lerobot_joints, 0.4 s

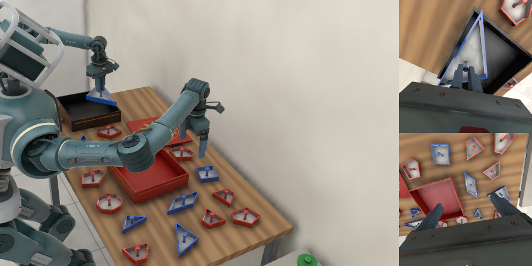R joints 118 51 -101 80 -75 104 -151, 499 -334 241, 0 1 -100, 0 -100 -1, 110. L joints 125 63 -125 101 -76 84 -39, 447 355 119, 0 0 -100, -95 -31 0, 13. Torso joints 300. Base. Camera -200 -1360 1103, 48 68 -55, 85 -52 9
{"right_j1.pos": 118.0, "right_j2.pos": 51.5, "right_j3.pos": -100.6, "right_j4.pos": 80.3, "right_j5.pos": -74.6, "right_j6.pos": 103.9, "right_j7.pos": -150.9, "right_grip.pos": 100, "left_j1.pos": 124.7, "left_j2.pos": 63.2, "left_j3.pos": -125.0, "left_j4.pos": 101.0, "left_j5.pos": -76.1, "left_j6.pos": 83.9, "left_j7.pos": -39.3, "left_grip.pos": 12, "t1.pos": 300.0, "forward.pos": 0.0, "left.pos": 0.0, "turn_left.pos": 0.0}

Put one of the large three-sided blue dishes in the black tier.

{"right_j1.pos": 118.1, "right_j2.pos": 51.5, "right_j3.pos": -100.6, "right_j4.pos": 80.4, "right_j5.pos": -74.6, "right_j6.pos": 103.9, "right_j7.pos": -150.9, "right_grip.pos": 100, "left_j1.pos": 123.8, "left_j2.pos": 63.3, "left_j3.pos": -125.2, "left_j4.pos": 101.2, "left_j5.pos": -76.7, "left_j6.pos": 82.9, "left_j7.pos": -39.3, "left_grip.pos": 0, "t1.pos": 300.1, "forward.pos": 0.0, "left.pos": 0.0, "turn_left.pos": 0.0}
